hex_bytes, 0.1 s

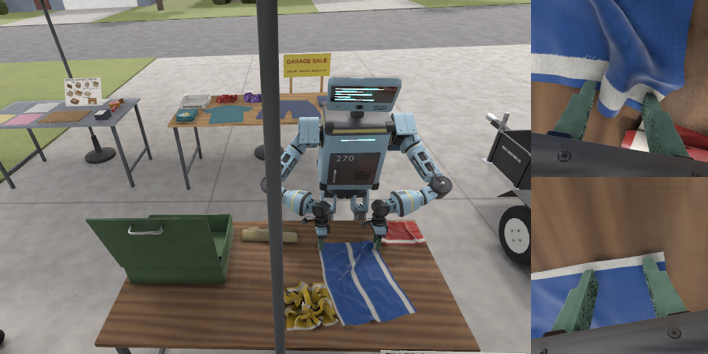R 229 1241 1189, 0 98 -21, 4 21 98, 46. L 516 1243 1183, 0 98 -21, 6 21 98, 46. Base. Camera 1265, -3 56 83, 100 5 0

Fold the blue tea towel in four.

80180381680080080095F7FF803816800800800953800800800
